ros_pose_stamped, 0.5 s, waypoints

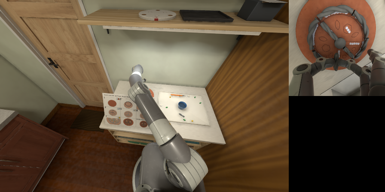R 683 288 906, -19 -3 -98, -67 -72 15, 7, tips 0 -18 158, 30 100 174, 0 12 160, -30 100 174. Base. Camera 16 165 1702, 63 6 -77, 10 -100 0
pose: {position: {x: 0.6829, y: 0.2884, z: 0.9064}, orientation: {x: 0.925, y: -0.368, z: -0.085, w: 0.049}}
gripper: {position: 0.0072}
thumb: {thumb_x: 0.0000, thumb_y: -0.0181, thumb_z: 0.1582}
index: {index_x: 0.0303, index_y: 0.0997, index_z: 0.1738}
middle: {middle_x: 0.0000, middle_y: 0.0124, middle_z: 0.1603}
ring: {ring_x: -0.0303, ring_y: 0.1003, ring_z: 0.1739}
base: {forward: 0.0000, left: 0.0000, turn_left: 0.000}

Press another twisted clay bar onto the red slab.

pose: {position: {x: 0.6754, y: 0.2799, z: 0.8964}, orientation: {x: 0.925, y: -0.368, z: -0.085, w: 0.049}}
gripper: {position: 0.0000}
thumb: {thumb_x: 0.0000, thumb_y: -0.0142, thumb_z: 0.1563}
middle: {middle_x: 0.0000, middle_y: 0.0066, middle_z: 0.1574}
ring: {ring_x: -0.0303, ring_y: 0.1008, ring_z: 0.1736}
